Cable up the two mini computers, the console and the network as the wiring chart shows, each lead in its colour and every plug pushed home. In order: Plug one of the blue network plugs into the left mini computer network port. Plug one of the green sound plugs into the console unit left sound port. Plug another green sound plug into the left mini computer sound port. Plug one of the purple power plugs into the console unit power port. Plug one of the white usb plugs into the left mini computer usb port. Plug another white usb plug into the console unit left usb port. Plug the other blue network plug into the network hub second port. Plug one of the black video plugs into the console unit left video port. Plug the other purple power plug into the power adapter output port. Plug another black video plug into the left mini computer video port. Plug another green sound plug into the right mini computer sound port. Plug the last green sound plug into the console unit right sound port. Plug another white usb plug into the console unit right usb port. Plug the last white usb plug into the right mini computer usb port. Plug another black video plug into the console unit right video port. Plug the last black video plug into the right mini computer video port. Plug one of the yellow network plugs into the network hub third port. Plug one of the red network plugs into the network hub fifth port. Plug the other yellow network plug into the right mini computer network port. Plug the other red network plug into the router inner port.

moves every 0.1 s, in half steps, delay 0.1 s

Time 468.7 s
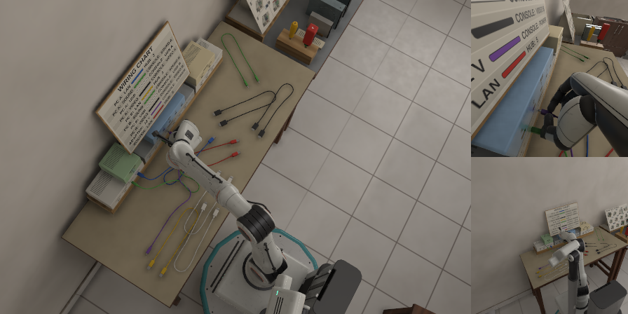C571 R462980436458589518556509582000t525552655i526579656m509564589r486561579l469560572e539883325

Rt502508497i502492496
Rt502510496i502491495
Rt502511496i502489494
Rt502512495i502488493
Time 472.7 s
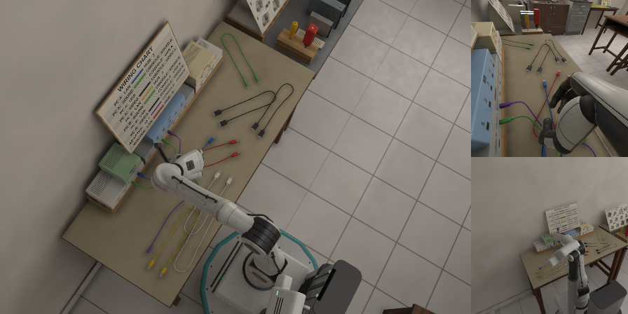C571 R473974408473589537593515534013t524542654i525592657m509561605r486557593l470555583e543881315

R520502431498536493500
R520502431498536493500
R522502433498536493500
R522502433498536493500
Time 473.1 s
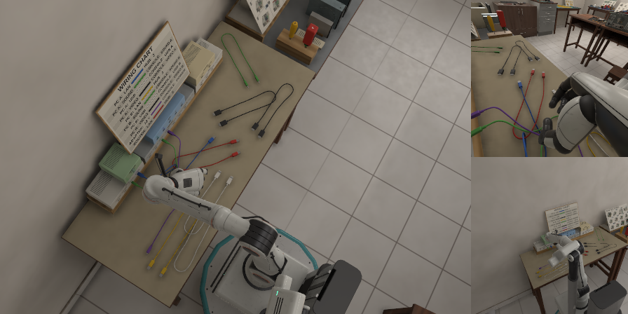C571 R479974393487589544599511508013t524542655i525592657m509561605r486557593l469555584e541881313

R520502431498538493500
R522506433498538493500
R521512434497536494500
R522520433497538494500
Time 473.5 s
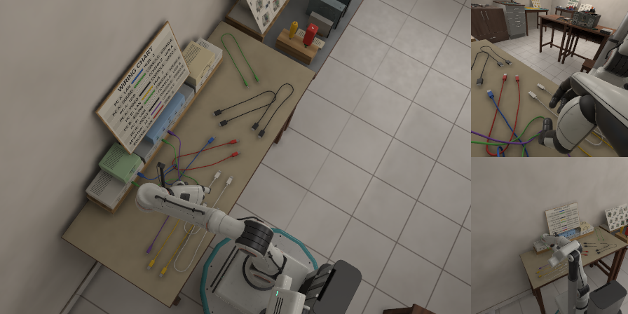C571 R484974379503589545598506480013t524542655i525592657m509561605r486557593l469555584e538881313

R522526433496538493500
R522532433496536493500
R522536436497536494500
R518540448496528496500
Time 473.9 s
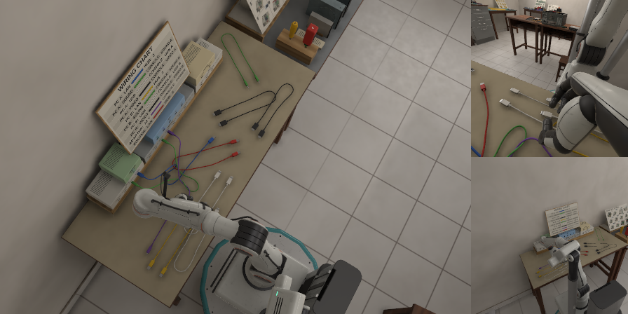C571 R490980364519589542589502455013t524542655i525592657m509561605r486557593l469555584e534883314

R513540466494520497500
R508524483
hold
hold
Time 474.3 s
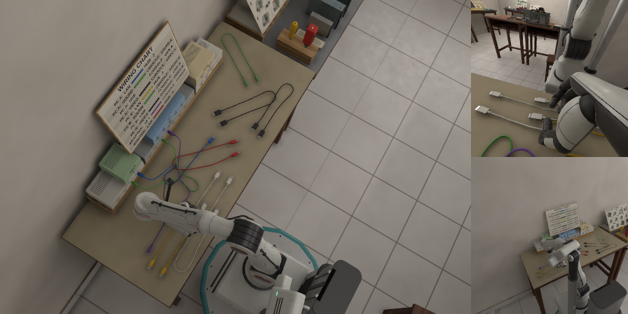C571 R492987358525589538583500444013t524542655i525592657m509561605r486557593l469555584e531884315

hold
hold
hold
R500500500
R500502500
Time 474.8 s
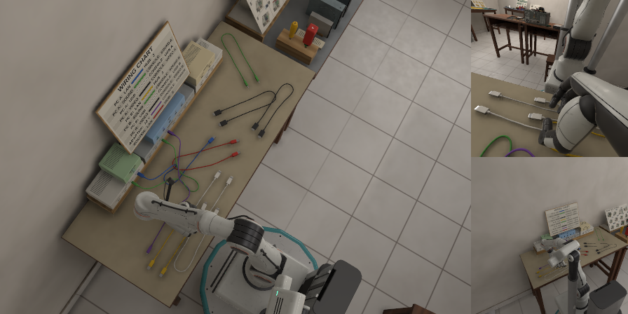C571 R492987358525589537583500444013t524542655i525592657m509561605r486557593l469555584e531884315

hold
hold
hold
R516512518503490500500
R527528533503480500500
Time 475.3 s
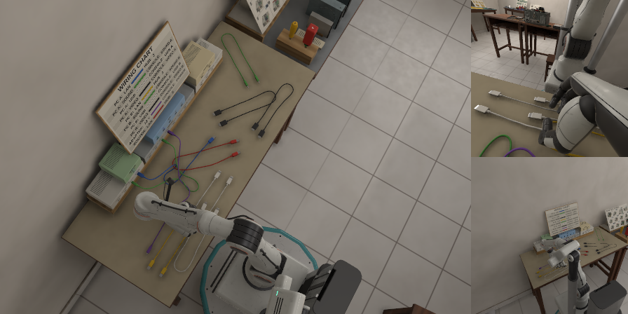C571 R492987358525589537583500444013t524542655i525592657m509561605r486557593l469555584e531884315

R524538528500484500500
R512536514500492500500
R504522504
R501506499500498500500
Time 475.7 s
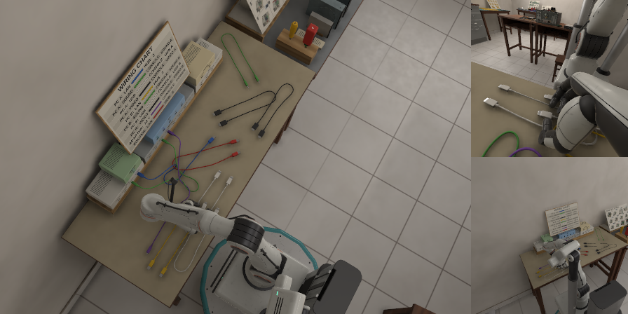C571 R496994363521589540588500453013t524542654i525592657m509561605r486557593l470555584e531884316

hold
hold
R501502501t500503500i500498500
R501504501t500505500i500496500
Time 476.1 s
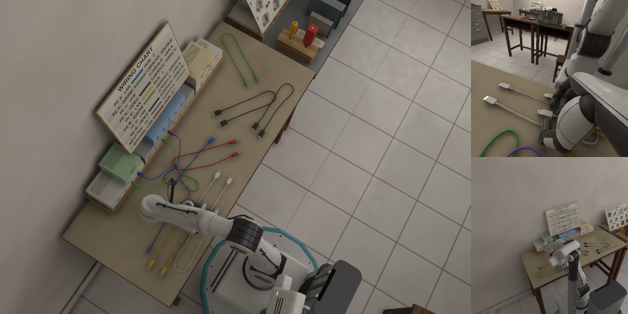C571 R496995363522589540589499454013t525542654i525591656m509561605r486557593l470555584e530884316

hold
Rt500503500i500496501
Ri500496501
Rt500502500i500496501
